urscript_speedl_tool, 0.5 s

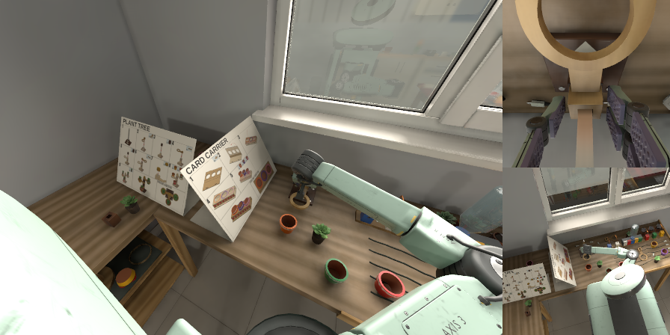R 222 505 511, 26 81 53, -90 0 43, 48. Base. Camera 574, 0 64 77, 100 0 0

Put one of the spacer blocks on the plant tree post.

speedl(in_tool([0.004, 0.000, -0.017, 0.00, 0.00, 0.00]), a=5)
rq_move(148)
set_base([0.000, 0.000, 0.000])
